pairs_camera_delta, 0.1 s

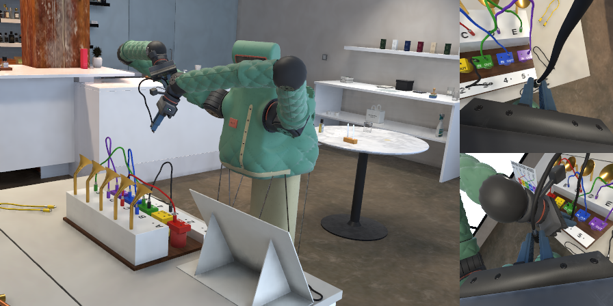R -248 -265 2059, 33 84 -43, -94 33 -8, 12. L -308 -108 2026, -54 81 24, -28 -43 86, 13. Base. Camera 780, 6 -97 -25

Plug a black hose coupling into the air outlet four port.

R: position x=-12 y=+0 z=-14 rotation rx=+0.1 ry=+3.0 rz=+2.3 grip=-12 | L: position x=+0 y=+8 z=-8 rotation rx=-2.1 ry=+1.4 rz=+0.0 grip=-13 | base forward=+0 left=+0 turn_left=+0.0
